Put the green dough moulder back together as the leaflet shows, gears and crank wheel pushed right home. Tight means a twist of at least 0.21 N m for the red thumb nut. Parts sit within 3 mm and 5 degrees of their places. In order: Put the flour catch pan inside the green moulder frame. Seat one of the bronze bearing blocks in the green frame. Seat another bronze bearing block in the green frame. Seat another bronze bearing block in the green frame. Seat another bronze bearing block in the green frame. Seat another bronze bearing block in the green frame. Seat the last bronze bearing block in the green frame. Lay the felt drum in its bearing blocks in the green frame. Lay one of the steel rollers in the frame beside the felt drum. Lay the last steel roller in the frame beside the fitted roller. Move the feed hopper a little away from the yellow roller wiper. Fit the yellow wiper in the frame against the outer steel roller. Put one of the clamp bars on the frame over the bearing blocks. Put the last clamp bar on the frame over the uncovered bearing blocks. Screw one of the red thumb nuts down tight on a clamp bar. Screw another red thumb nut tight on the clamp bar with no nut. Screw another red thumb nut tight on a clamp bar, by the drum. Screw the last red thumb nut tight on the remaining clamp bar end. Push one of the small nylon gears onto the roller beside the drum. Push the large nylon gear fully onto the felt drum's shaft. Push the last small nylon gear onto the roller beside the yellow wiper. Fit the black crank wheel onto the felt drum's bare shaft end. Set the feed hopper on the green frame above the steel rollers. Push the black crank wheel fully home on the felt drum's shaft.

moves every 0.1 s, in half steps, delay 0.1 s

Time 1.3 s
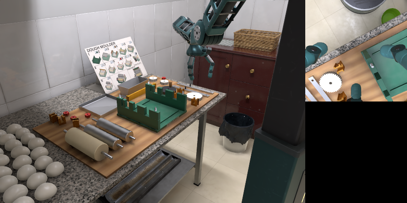C526 R546605527505598481400505502083t500445653i541523653m459523653e546547476

R400494456493448505500t500508500i489494500m511494500
R402494454493448505500t500510500i489494500m511494500
R404492453495450507500t500512500i489493500m511494500
R403492451495450507500t500512500i489494500m511494500
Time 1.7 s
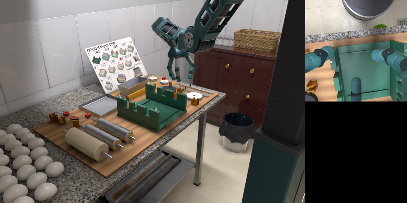C526 R527604519509597479405502469058t500455653i529517653m471517653e539549469

R403490449495448507500t500513499i494497499m505497499
R405490449495448507500t500513499i496498499m504497499
R404488447498448509500t500504499i497499499
R406488447500448508500t500506497i488493495m512493495
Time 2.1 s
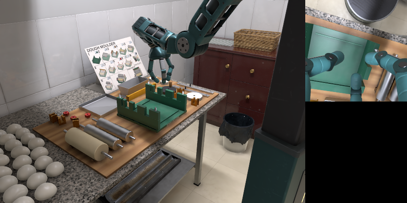C526 R504602507513597481427496432034t500472652i521512652m479512652e530551459

R408488444500448508500t500502500i499500500m501499500
R410488444500448510500t500502501
R408486444500448510500t500501502
R410486442500448510500i501501501m499501501
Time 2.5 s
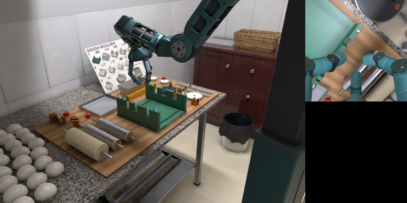C526 R487599496513598486455493411029t500474652i519511652m481511652e525552453

R410484442502448512500t500509496i488493494m512493494
R411484439503446514500t500502500i501500500m499500500
R413484437503446514500
R413484437505446513500
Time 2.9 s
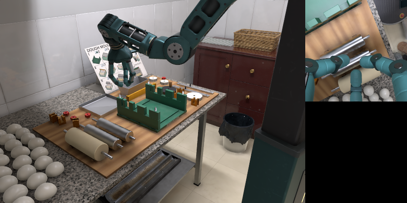C526 R468596484510599492494493400021t500478651i515509650m485509650e520551445

R415484439505448513500
R419484440504450511500
R433486450504458511500
R447490459504466509500
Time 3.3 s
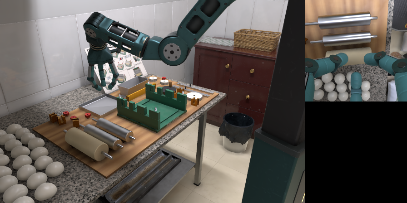C526 R450593471504600498531497405029t500477652i520511652m480511652e515550439

R467494476501478508500
R486496490
hold
hold
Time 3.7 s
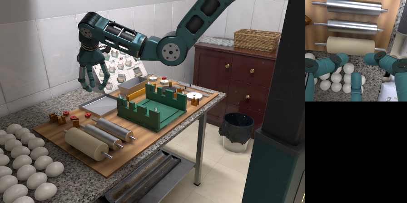C526 R443592467500600500544500410029t500477652i520512652m480511652e514549436

hold
hold
R500502500
R502510500e500510500
R502522500e500524500
